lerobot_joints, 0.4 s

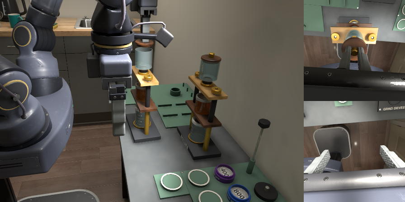R joints -46 -13 -48 118 -31 73 9, 303 -321 272, 0 0 -100, 0 -100 0, 110. L joints -27 30 15 82 -23 84 46, 423 3 338, 0 0 -100, -2 -100 0, 14. Torso joints 530. Base. Camera 276 -710 503, 22 86 -47, 97 -22 4
{"right_j1.pos": -46.2, "right_j2.pos": -13.2, "right_j3.pos": -47.8, "right_j4.pos": 117.9, "right_j5.pos": -31.3, "right_j6.pos": 73.5, "right_j7.pos": 8.9, "right_grip.pos": 100, "left_j1.pos": -27.0, "left_j2.pos": 29.8, "left_j3.pos": 15.5, "left_j4.pos": 81.9, "left_j5.pos": -22.6, "left_j6.pos": 83.6, "left_j7.pos": 45.9, "left_grip.pos": 13, "t1.pos": 529.6, "forward.pos": 0.0, "left.pos": 0.0, "turn_left.pos": 0.0}

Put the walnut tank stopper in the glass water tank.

{"right_j1.pos": -46.2, "right_j2.pos": -13.2, "right_j3.pos": -47.8, "right_j4.pos": 117.9, "right_j5.pos": -31.3, "right_j6.pos": 73.5, "right_j7.pos": 8.9, "right_grip.pos": 100, "left_j1.pos": -26.4, "left_j2.pos": 30.3, "left_j3.pos": 15.1, "left_j4.pos": 85.0, "left_j5.pos": -23.0, "left_j6.pos": 80.0, "left_j7.pos": 46.3, "left_grip.pos": 0, "t1.pos": 529.7, "forward.pos": 0.1, "left.pos": -0.1, "turn_left.pos": 0.0}
